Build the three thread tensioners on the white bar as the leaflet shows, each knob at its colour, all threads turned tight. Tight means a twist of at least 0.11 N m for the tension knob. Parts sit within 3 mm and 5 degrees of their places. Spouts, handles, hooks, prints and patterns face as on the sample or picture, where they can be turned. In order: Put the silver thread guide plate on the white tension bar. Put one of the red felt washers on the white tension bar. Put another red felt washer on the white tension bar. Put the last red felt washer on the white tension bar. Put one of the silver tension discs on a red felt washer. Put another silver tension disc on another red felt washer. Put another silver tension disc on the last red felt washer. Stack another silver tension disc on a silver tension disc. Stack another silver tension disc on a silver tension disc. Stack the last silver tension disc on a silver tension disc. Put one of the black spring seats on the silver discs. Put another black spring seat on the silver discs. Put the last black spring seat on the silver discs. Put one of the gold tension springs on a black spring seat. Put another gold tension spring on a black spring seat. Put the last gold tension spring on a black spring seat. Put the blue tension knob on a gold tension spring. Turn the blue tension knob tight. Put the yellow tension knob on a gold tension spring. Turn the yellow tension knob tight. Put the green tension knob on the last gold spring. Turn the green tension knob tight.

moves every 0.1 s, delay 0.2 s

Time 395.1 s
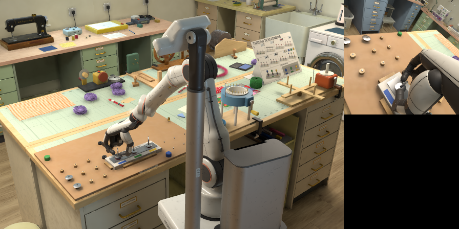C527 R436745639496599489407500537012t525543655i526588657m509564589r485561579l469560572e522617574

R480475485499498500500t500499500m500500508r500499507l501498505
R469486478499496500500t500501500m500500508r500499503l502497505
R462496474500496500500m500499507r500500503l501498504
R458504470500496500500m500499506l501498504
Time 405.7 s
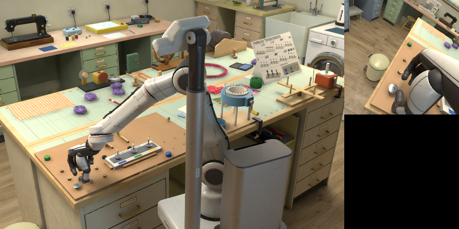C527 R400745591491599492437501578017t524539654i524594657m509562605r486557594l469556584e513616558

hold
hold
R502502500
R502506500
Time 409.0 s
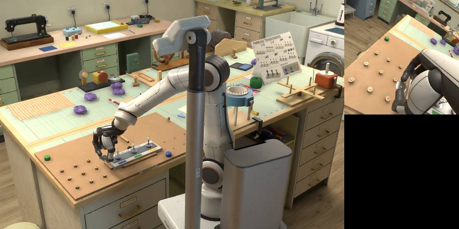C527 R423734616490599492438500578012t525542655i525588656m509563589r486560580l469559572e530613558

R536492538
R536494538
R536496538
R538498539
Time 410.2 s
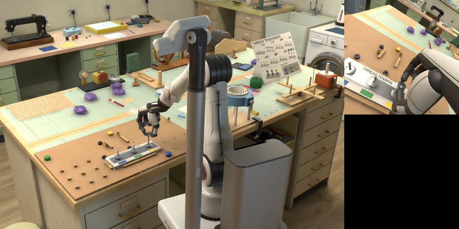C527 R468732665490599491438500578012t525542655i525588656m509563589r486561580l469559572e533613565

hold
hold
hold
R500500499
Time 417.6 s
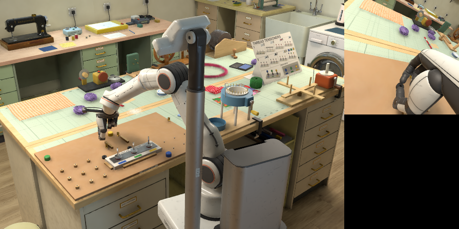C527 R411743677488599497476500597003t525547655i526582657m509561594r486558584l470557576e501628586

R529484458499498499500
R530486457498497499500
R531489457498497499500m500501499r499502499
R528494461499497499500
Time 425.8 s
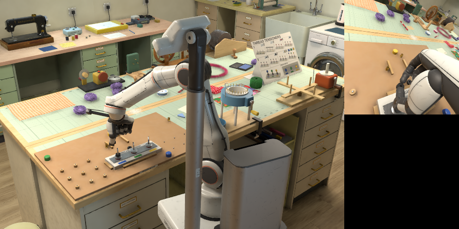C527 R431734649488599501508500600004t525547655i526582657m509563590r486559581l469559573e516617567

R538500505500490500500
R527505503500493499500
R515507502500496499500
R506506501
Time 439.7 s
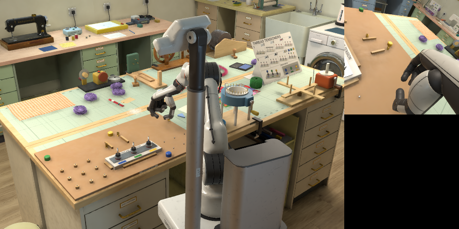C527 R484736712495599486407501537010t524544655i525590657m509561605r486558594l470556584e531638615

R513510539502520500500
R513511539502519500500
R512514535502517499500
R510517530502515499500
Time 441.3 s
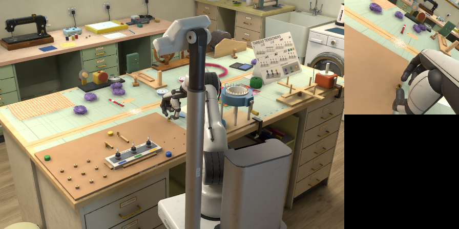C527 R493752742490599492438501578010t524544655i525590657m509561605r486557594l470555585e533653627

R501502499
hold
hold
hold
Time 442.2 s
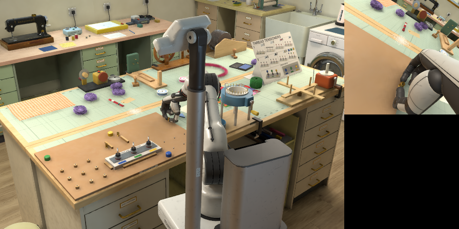C527 R493755742490599492438500578003t525548655i526584657m509561605r486557594l470555585e532654628

Rt499503500i500495500
Rt500500499i500499499r500500499l500500499
Rt501503498i501497497m500501497r500500496l500501497
Rt501506497i501494496m500499495l501500496
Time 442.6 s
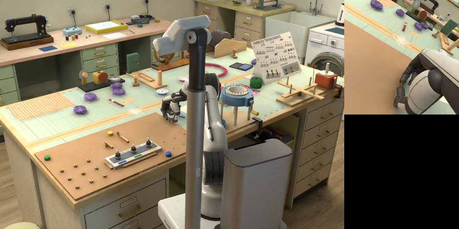C527 R493755742490599492438500578000t524550655i526580657m509561605r486557594l470555585e532654628

Rm500500495r500500496l501501496
R500497499t501507498i501494498m500500495r500500496l501501496
R500494499i501494498m500500495r500500496l501501496
R499486496i501493497m500500496r500501496l500501497
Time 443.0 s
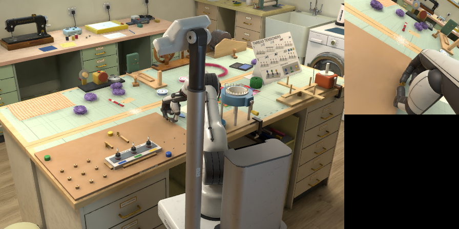C527 R493755742490599492438500578000t525551654i526579656m509561600r486557589l470556580e532654628

R498478492m500500496r500501496l500501497
R495472483m500500496r500501496l500501497
R492471471m500500496r500501496l500501497
R488474461
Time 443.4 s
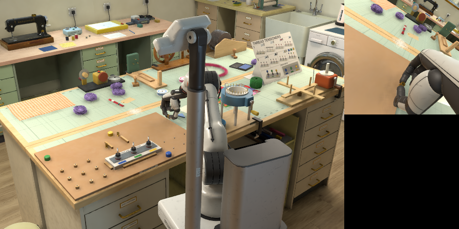C527 R492749740490599492438500578000t525551654i526579656m509562594r486558584l470558576e532651626

R486479453m500502498r499502498l500501498
R484483448
R484485447
R485487448499500500500m500501499r500502499
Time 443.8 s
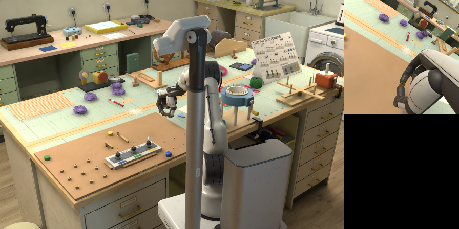C527 R487739723490599493438500579000t525551654i526579656m509563590r486560580l469559573e531635612

R485489447
R484490447
R484491446
R484493446
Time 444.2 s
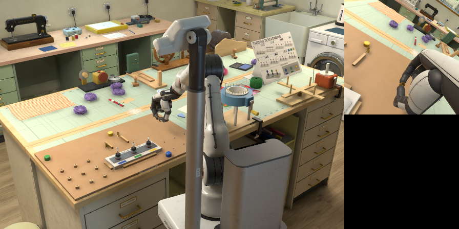C527 R481734703490599493439499579000t525551654i526579656m509564589r486561580l469559572e531623594

R485495447
R486499451
R488503458
R491507471
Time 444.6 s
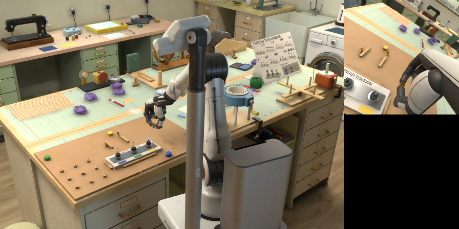C527 R473731678490599493439499579000t525551654i526579656m509564589r486562580l469559572e532616576

R495508484
R498506492
hold
hold
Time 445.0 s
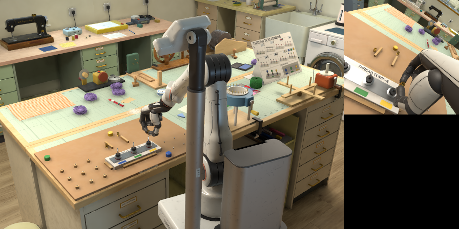C527 R470733667490599493438500579000t525551654i526579656m509564589r486562580l469559572e533614567

hold
hold
R501500500
R500501499
R500503499
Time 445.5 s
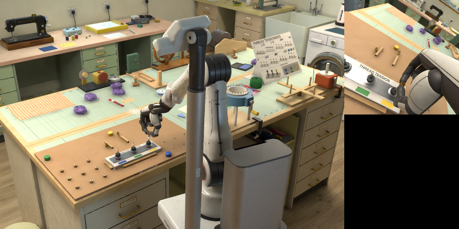C527 R470734666490599492438500579000t525551654i526579656m509564589r486562580l469559572e533614567

R500505499
R501507500
R501509500
R501514499
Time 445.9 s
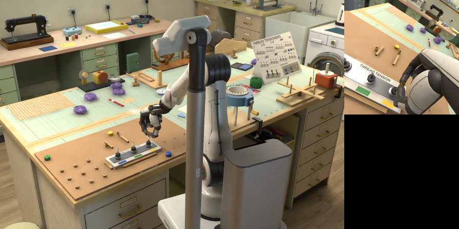C527 R470735666490599492438500579000t525551654i526579656m509564589r486562580l469559572e533614568

R501516499
R501513499
R501506499
hold
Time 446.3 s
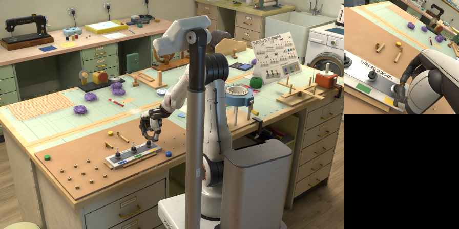C527 R470741666490599492438500579000t525551654i526579656m509564589r486562580l469559572e531615572

hold
Rt501505498i501495497
R500498500t500502499i500498499
R500494500t500499500i500501500
R501488499t500499500i500501500
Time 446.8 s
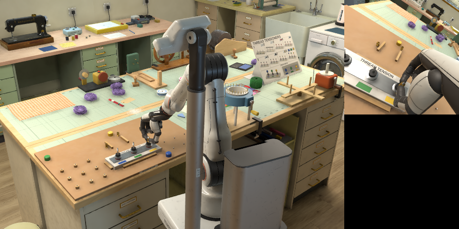C527 R470743666490599492438500579000t525551654i526579656m509564589r486562580l469559572e531615573

R501477499t500498500i500502500
R499468501500501500500t500498500i500502500
R494467505500504500500t500494500i499507499m500499502r500499502l500499502
R489471509500507500500i499507500m500499508r500500505
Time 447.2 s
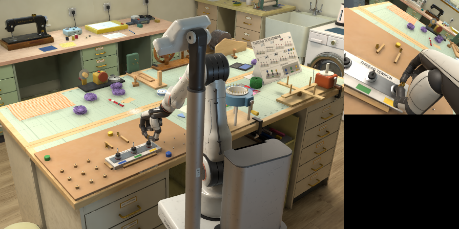C527 R470738666490599492438500579002t524549654i526581657m509564589r486562580l469559572e532614569

R484485513499510499500t500497500m500497511r500499506l501497507
R480496517499512499500m500498510r500495506l501498505
R478502518500513500500m499500507r500496506l501497505
R478504517501514501500m500500503r500499506l501498504
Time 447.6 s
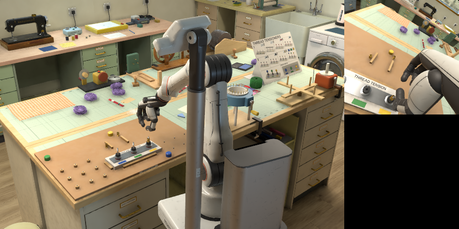C527 R466727669489599493445500583010t524544654i525588656m509563595r486561583l469558574e533614566

R480506516501513500500m500501503r500501505
R479507517501513500500r500500503l501500502
R478507518501513500500r500500502l500501502
R478508517501514501500
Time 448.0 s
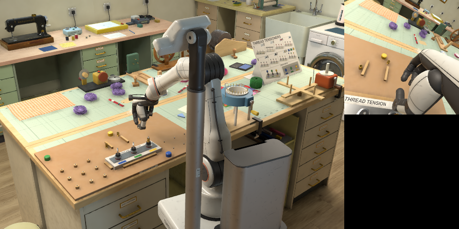C527 R456729678489599494464501593010t524544654i525589657m509561604r486557592l470554582e527616573

R476511520501516501500l500501502
R473514523501518500500
R471516524501518500500
R470517525501519500500
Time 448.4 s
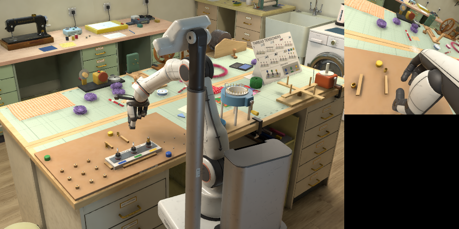C527 R447732685488599496481501598010t524544654i525589657m509562605r486557594l470555584e518620582

R474520522501517500500
R478523517501514500500
R486521511501509500500
R494516506501505500500
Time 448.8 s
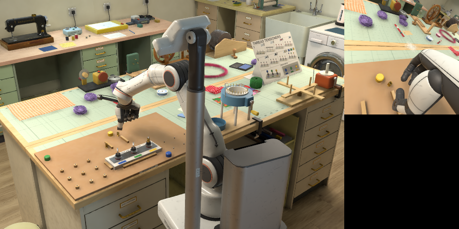C527 R433741697488599500511501599010t524544654i525589657m509562605r486557594l470555585e504630593

R499509502
R501503499
hold
hold
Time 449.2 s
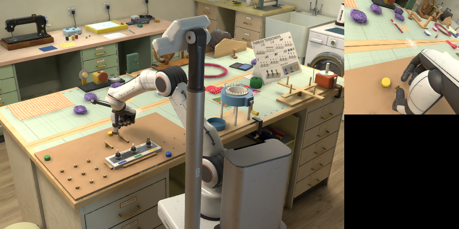C527 R428748700488599502520501598010t524544654i525589657m509562605r486557594l470555585e497636598

R501499500
hold
R501500500
R502503500
R502508500
R502513500
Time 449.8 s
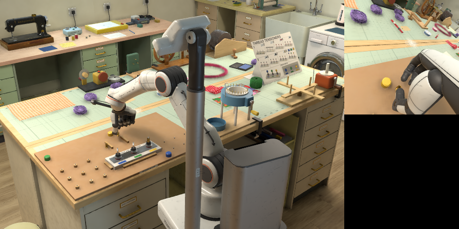C527 R428749700488599502520501598010t524544654i525589657m509562605r486557594l470555585e497636598

R502515499
R502511499
R501505499
hold
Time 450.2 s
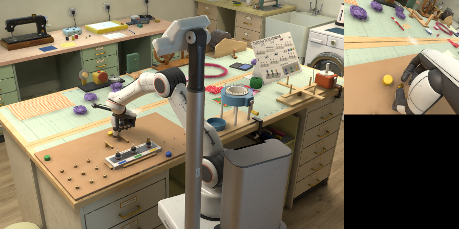C527 R429754700488599502520501598010t524544654i525589657m509562605r486557594l470555585e496638599

hold
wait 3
R502499500
hold
hold
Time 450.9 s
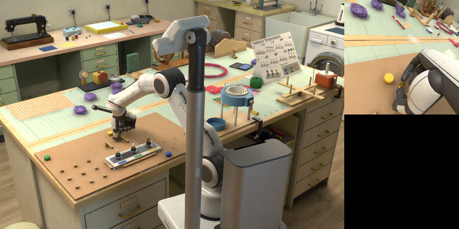C527 R428755700488599502520501598010t524544654i525589657m509562605r486557594l470555585e496639600

Ri500499500
Rt500505500i500495500
hold
Ri501495500
Rt500502500i501495500
Rt500502500i501495500
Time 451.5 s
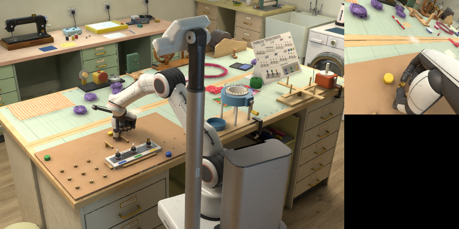C527 R429755700488599502520501598005t524548654i525586657m509562605r486557594l470555585e496639600

Rt500503500i500495500
Rt500499500i500498499
Rt500501499i500497498m500500499r500500499l501500499
Rt501505498i501495497m500500496r500500496l501500496
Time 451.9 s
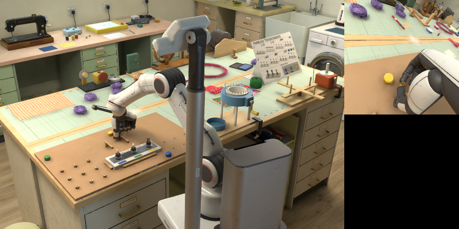C527 R429755700488599502520501598000t524550655i526581657m509562605r486557594l470555585e496639600

Rt501507497i501494497m500500495
R501496500m500500495r500500496l501501496
R501493500t500507497i501493497m500500496r500500496l501501496
R503485497m500500496r500500496
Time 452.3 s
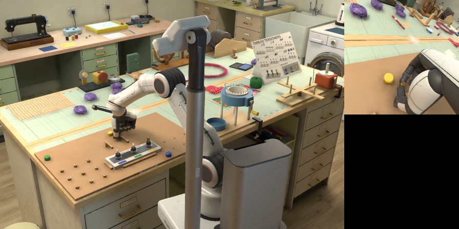C527 R429756700488599502520501598000t525550654i526579656m509562601r486557591l470555582e496639600

R505477493500499500500t501507498m500500496r499501496l500501497
R509470484500497500500m500500496r499501496l500501497
R514469474500494500500m500500496r500501496l500501497
R519472464500492500500m500500496r500501496l500501497
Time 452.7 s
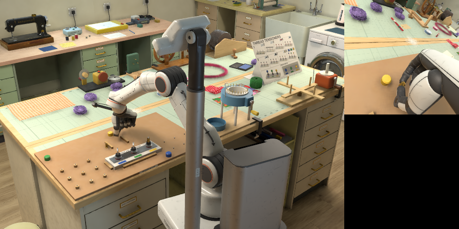C527 R429750699488599502520500598000t524551654i526579656m509562596r486557586l470557577e498636597

R523477458500491500500
R525482455499491500500m500501497r499502498l500501498
R526484452499490500500
R525486452499490499500
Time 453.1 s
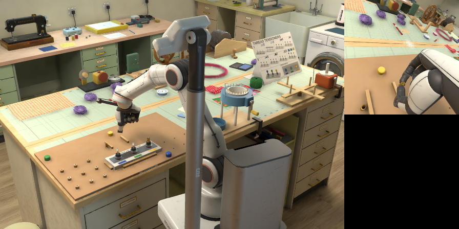C527 R436738685488599502509499600000t524551654i526579657m510562591r486559581l469558573e509624585

R525489453498490499500m500501500r500502499
R523494456498491500500
R520500464498493500500
R514505474498495499500
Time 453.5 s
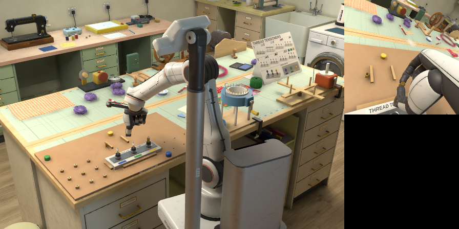C527 R447732665488599500494499600000t524551654i526579657m509563589r486560580l469559572e524615568

R508508485499496499500
R504507493
hold
hold
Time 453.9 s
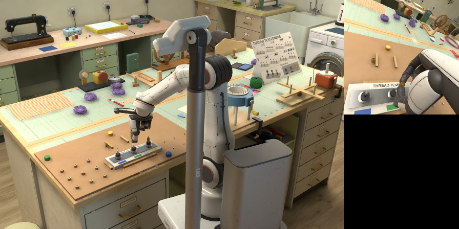C527 R453733653488599499486499599000t524551654i526579657m509564589r486561579l469559572e532613560

R501500500499500500500
hold
hold
R500500500
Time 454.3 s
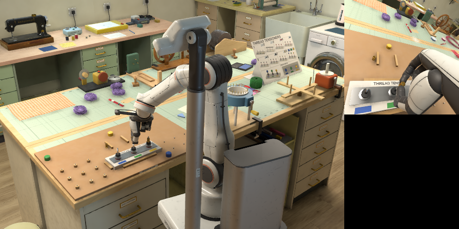C527 R453734652488599498486500599000t524551654i526579657m509564589r486561579l469559572e532613560

R500501500
R500502500
R501504500
R501507499
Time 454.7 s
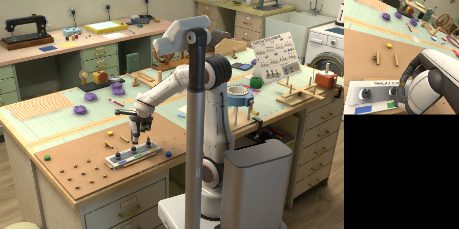C527 R453734653488599498486501599000t524551654i526579657m509564589r486561579l469559572e532613560

R501510499
R501515499
R501517499
R501512499
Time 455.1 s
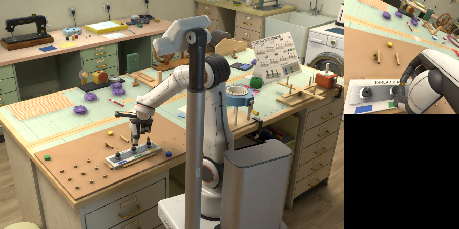C527 R453737652488599498485501599000t524551654i526579657m509564589r486561579l469559572e530613562

R501506500
hold
hold
hold
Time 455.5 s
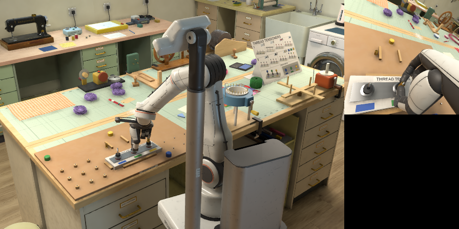C527 R453743652488599497485501599000t524551654i526579657m509564589r486561579l469559572e528614564

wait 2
Rt500503499i500497499
R501498500t500499500i500500501
R501494500i500501500
R501490500t500498500i500502499
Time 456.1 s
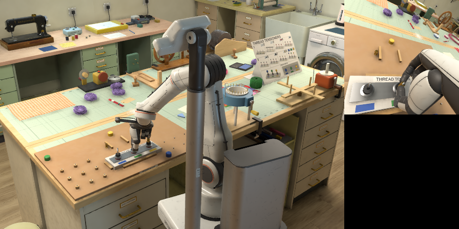C527 R453743652488599498486501599000t524551654i526579657m509564589r486561579l469559572e528614564

R500480500t500498500i500502499
R499471500t500497500i499503500
R493470504500497500500t500494500i499507500m500498507r500500504l500499502
R485477509500493500500t500497500m500497510r500496508l501497508
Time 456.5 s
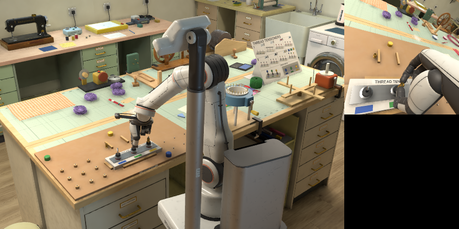C527 R453738653488599498486500599003t524548654i526582657m509564589r486561579l469559572e530613562

R475490515500489500500m499498511r500498505l501498506
R467503519500485500500m499500508r500497506
R463513522500484500500m500501505r500497505l501498504
R462516523500483501500r500498505l501498504
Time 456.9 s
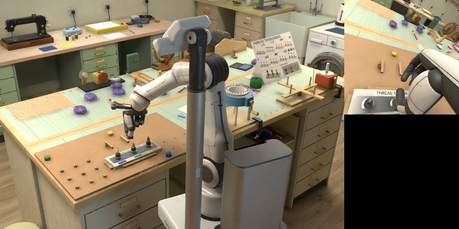C527 R444729657489599496473500596009t524544654i525589657m509561601r486559586l469556579e529613563

R464519522500484502500m500500502r500500503l501499503
R465520522501485502500r500501502l500500502
R470523518501487502500r500501502l500501502
R476524514501489502500
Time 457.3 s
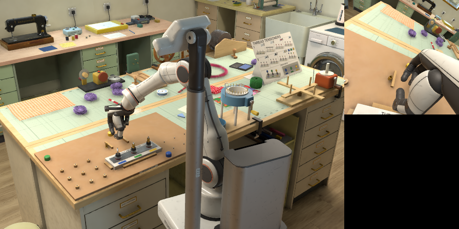C527 R430736665491599493453502588009t524545654i525589657m509562604r486556592l470555582e517619577

R485521509501493502500
R494514504m500501501
R499507501
R501503500500500501500
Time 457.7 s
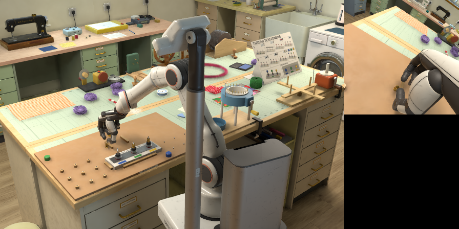C527 R418747672491599492438501579009t524545654i525589657m509561605r486557594l470555584e507626588

hold
hold
R501501499
R501505499
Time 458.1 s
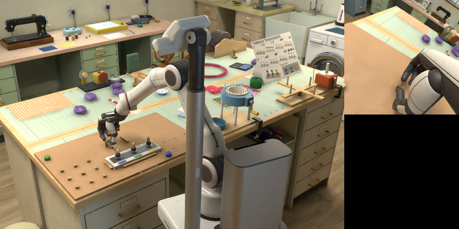C527 R418748672491599492438501579010t524545654i525589657m509562605r486557594l470555584e507627590

R502509498
R502511499
R501508499
R501504499
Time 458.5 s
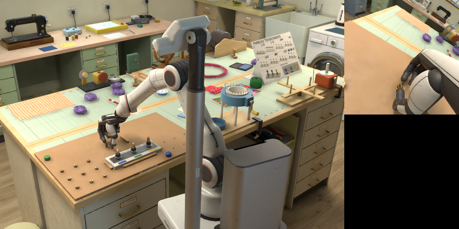C527 R418751672491599492438501579010t524545654i525589657m509562605r486557594l470555584e506628590

hold
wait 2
Rt500505500i500495500
hold
Ri501494499
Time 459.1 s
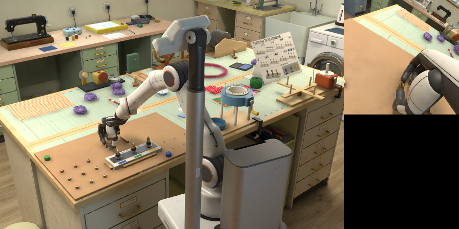C527 R418753672490599492438501579010t524545654i525589657m509562605r486557594l470555584e505628591

Rt500502500i501494499
Rt500502500i501495500
Rt500498500i500499500
Rt500501499i500499499m500500499r500500499
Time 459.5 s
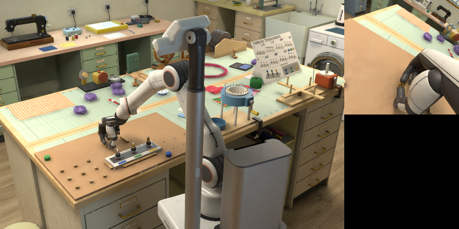C527 R418753672490599492438501579002t524549654i525583657m509562605r486557594l470555584e505628591

Rt501504498i501496497m500500495r500500496l501501497
Rt501507497i501494497l501501496
Rm500500495r500500496
R501497500t501507498i501494498m500500496r500500496l501501496
